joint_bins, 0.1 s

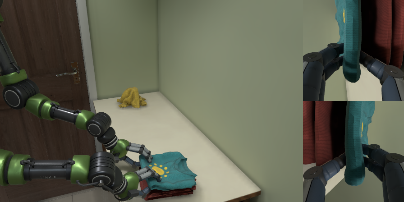R joints 10 -7 89 16 -57 -34, 572 -219 69, 88 30 -36, 34 12 93, 3, tips 0 -8 143, 12 13 146, -12 13 146. L joints -34 7 73 -3 -52 6, 582 -103 69, 81 -45 -37, -32 18 -93, 4, tips 0 9 143, 12 -12 146, -12 -12 147. Torso joints 737. Base. Camera 371 -824 649, 28 87 -40, 95 -32 -2

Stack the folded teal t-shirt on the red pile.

128 128 128 128 128 128 0 128 127 129 128 129 128 128 128 128 128 128 128 128 128 128 0 128 128 128 128 128 128 128 128 128 128 128 128 128
